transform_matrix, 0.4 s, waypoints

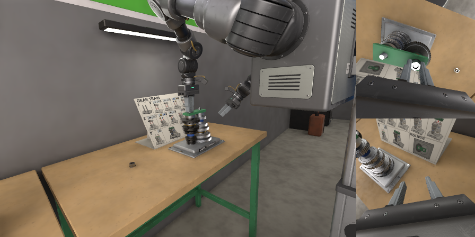R 569 -226 133, 43 57 -71, 80 -60 0, 51. L 521 71 208, 0 0 -100, -20 98 0, 21. Base. Camera -150 630 358, 79 -57 -22, -60 -80 -6
right matrix: 0.421 0.800 0.428 0.569 0.566 -0.600 0.565 -0.226 0.709 0.004 -0.705 0.133; gripper: 0.051
left matrix: -0.980 -0.198 0.000 0.521 -0.198 0.980 0.003 0.071 -0.001 0.002 -1.000 0.208; gripper: 0.021
base: 0.000 0.000 0.000

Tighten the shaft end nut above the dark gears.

right matrix: 0.421 0.800 0.428 0.568 0.567 -0.600 0.565 -0.225 0.709 0.005 -0.706 0.133
left matrix: -0.964 -0.266 0.000 0.520 -0.266 0.964 0.003 0.072 0.000 0.003 -1.000 0.208; gripper: 0.034
